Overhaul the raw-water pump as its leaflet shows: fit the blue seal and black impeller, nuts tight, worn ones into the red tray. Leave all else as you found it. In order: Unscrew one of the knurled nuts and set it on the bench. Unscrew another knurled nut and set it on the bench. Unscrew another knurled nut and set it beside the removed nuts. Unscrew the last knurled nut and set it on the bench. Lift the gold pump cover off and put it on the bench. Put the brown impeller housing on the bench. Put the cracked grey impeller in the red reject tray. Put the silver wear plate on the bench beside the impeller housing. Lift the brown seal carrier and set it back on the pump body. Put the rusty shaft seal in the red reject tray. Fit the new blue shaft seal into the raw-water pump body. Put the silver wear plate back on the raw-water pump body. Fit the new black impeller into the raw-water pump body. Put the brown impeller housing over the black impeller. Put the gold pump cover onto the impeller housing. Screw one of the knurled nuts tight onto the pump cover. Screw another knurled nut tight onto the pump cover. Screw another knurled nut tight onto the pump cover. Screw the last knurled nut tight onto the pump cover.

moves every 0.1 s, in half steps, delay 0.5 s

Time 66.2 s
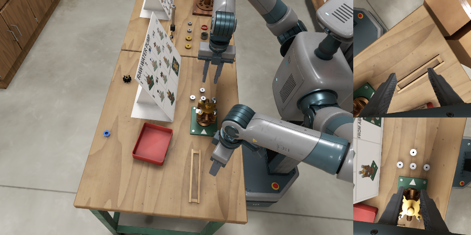C557 R543689418500600500600500491035e557613499 L546698334500600500449500414069e618609293

R503550497
R503526501
hold
hold
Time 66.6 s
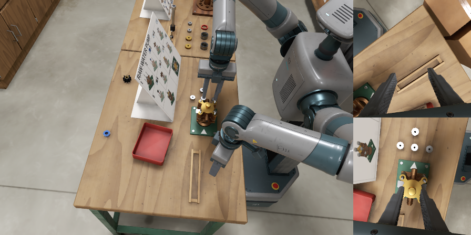C557 R543699404501600500600499492035e553618487 L546698334500600500449500414069e618609293

hold
R501498502500500500465
hold
hold
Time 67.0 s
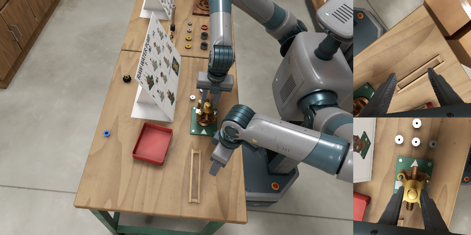C557 R543708403500600500600500493035e551621485 L546698334500600500449500414069e618609293

hold
hold
hold
R503474501
